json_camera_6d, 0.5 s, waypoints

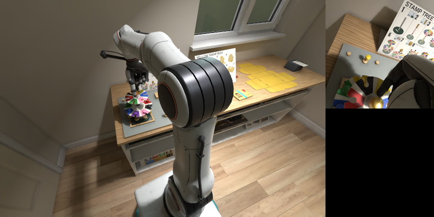R -158 -102 728, 0 89 46, 2 -46 89, 22, tips 21 36 177, 21 97 178, 9 62 106, -14 57 94, -30 55 85. Camera 688, 0 -69 -72
{"arm": {"position": [-0.158, -0.102, 0.728], "rotation": [-1.000, -0.011, 0.019, 0.022, -0.462, 0.887], "gripper": 0.022, "thumb": [0.021, 0.036, 0.177], "index": [0.021, 0.097, 0.178], "middle": [0.009, 0.062, 0.106], "ring": [-0.014, 0.057, 0.094], "little": [-0.030, 0.055, 0.085]}}

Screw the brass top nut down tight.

{"arm": {"position": [-0.161, -0.102, 0.727], "rotation": [-0.701, 0.511, -0.497, -0.679, -0.268, 0.683], "gripper": 0.021, "thumb": [0.021, 0.036, 0.177], "index": [0.021, 0.096, 0.178], "middle": [0.009, 0.062, 0.106], "ring": [-0.014, 0.057, 0.093], "little": [-0.030, 0.055, 0.085]}}
